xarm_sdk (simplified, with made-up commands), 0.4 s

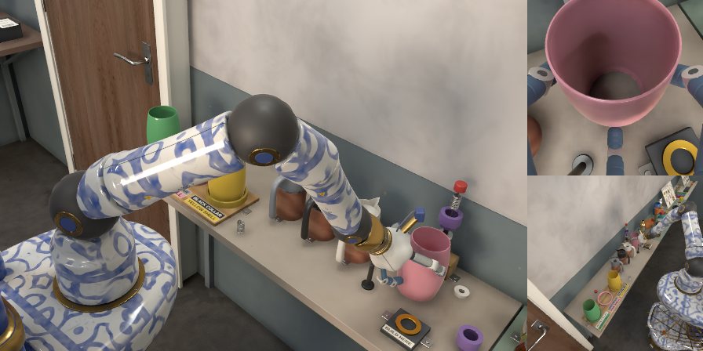R 545 -407 83, 65 -35 -68, -71 -60 -38, 96, tips 0 -62 147, 50 31 146, -41 24 147. Base. Camera -305 -615 853, 67 48 -57, 61 -79 5
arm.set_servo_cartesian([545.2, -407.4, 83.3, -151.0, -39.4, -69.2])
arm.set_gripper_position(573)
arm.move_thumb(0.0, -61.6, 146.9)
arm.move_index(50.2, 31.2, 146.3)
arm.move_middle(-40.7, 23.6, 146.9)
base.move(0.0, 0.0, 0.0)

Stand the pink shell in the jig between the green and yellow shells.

arm.set_servo_cartesian([545.2, -407.4, 86.1, -151.0, -39.2, -69.2])
arm.set_gripper_position(496)
arm.move_thumb(0.0, -56.4, 146.8)
arm.move_index(45.6, 23.7, 146.3)
arm.move_middle(-45.7, 26.5, 146.5)
